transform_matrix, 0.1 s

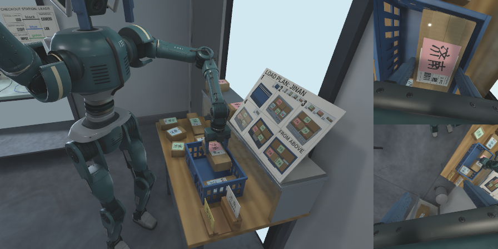R 371 -190 722, 0 0 -100, 0 100 0, 110. L 486 206 139, 0 2 -100, 69 72 1, 80. Base. Camera 764 -528 775, -43 72 -54, 86 51 0
right matrix: -1.000 0.001 0.000 0.371 0.001 1.000 0.001 -0.190 0.000 0.001 -1.000 0.722; gripper: 0.110
left matrix: -0.721 0.693 -0.001 0.486 0.693 0.720 0.019 0.206 0.014 0.012 -1.000 0.139; gripper: 0.080
base: 0.000 0.000 0.000

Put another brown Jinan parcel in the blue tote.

right matrix: -1.000 0.001 0.000 0.370 0.001 1.000 0.001 -0.190 0.000 0.001 -1.000 0.721
left matrix: -0.720 0.694 0.002 0.486 0.693 0.720 0.019 0.206 0.011 0.015 -1.000 0.098; gripper: 0.066
